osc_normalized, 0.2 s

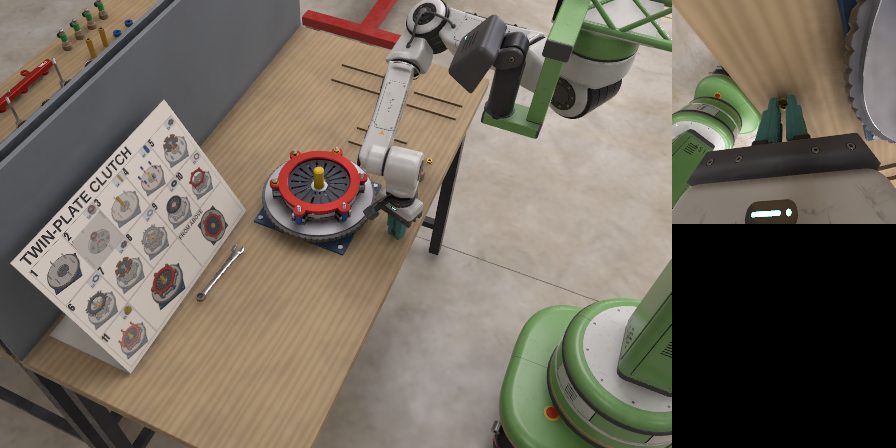R 609 147 16, 0 0 -100, 95 -31 0, 12. Base. Camera 345 1072 1250, 26 -56 -79, -91 -42 0

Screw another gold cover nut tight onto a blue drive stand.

[0.001, 0.000, 0.028, 0.000, 0.000, 0.028, 1.00, 0.000, 0.000, 0.000]
